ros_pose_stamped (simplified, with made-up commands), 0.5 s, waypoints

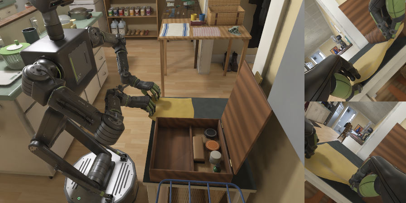R 398 47 55, 47 11 -87, 86 18 48, 0, tips 13 43 124, 21 49 125, 4 53 125, -13 47 122, -28 49 109. L 391 198 21, 56 -14 -82, -79 22 -57, 12, tips 15 -33 125, 21 -59 126, 4 -62 125, -13 -63 122, -27 -72 110. Base. Camera 589 -779 761, -17 78 -60, 98 18 -5
right_pose: {position: {x: 0.3981, y: 0.0469, z: 0.0547}, orientation: {x: 0.609, y: 0.753, z: 0.197, w: 0.154}}
right_gripper: {position: 0.0000}
right_thumb: {thumb_x: 0.0135, thumb_y: 0.0429, thumb_z: 0.1239}
right_index: {index_x: 0.0212, index_y: 0.0493, index_z: 0.1253}
right_middle: {middle_x: 0.0039, middle_y: 0.0533, middle_z: 0.1250}
right_ring: {ring_x: -0.0128, ring_y: 0.0474, ring_z: 0.1218}
right_little: {little_x: -0.0279, little_y: 0.0492, little_z: 0.1094}
left_pose: {position: {x: 0.3915, y: 0.1978, z: 0.0214}, orientation: {x: -0.578, y: 0.759, z: -0.234, w: 0.189}}
left_gripper: {position: 0.0124}
left_thumb: {thumb_x: 0.0150, thumb_y: -0.0329, thumb_z: 0.1249}
left_index: {index_x: 0.0213, index_y: -0.0587, index_z: 0.1260}
left_middle: {middle_x: 0.0040, middle_y: -0.0619, middle_z: 0.1253}
left_ring: {ring_x: -0.0127, ring_y: -0.0627, ring_z: 0.1218}
left_little: {little_x: -0.0274, little_y: -0.0723, little_z: 0.1096}
base: {forward: 0.0000, left: 0.0000, turn_left: 0.000}

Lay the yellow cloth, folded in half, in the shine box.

right_pose: {position: {x: 0.3983, y: 0.0468, z: 0.0547}, orientation: {x: 0.609, y: 0.753, z: 0.197, w: 0.155}}
right_thumb: {thumb_x: 0.0168, thumb_y: 0.0586, thumb_z: 0.1177}
right_index: {index_x: 0.0202, index_y: 0.0395, index_z: 0.1219}
right_middle: {middle_x: 0.0043, middle_y: 0.0483, middle_z: 0.1227}
right_ring: {ring_x: -0.0127, ring_y: 0.0479, ring_z: 0.1217}
right_little: {little_x: -0.0278, little_y: 0.0492, little_z: 0.1094}
left_pose: {position: {x: 0.3864, y: 0.1993, z: 0.0173}, orientation: {x: -0.578, y: 0.759, z: -0.234, w: 0.189}}
left_gripper: {position: 0.0000}
left_thumb: {thumb_x: 0.0150, thumb_y: -0.0422, thumb_z: 0.1244}
left_index: {index_x: 0.0213, index_y: -0.0468, index_z: 0.1249}
left_middle: {middle_x: 0.0040, middle_y: -0.0522, middle_z: 0.1254}
left_ring: {ring_x: -0.0127, ring_y: -0.0510, ring_z: 0.1219}
left_little: {little_x: -0.0276, little_y: -0.0620, little_z: 0.1097}
base: {forward: 0.0001, left: 0.0000, turn_left: 0.000}
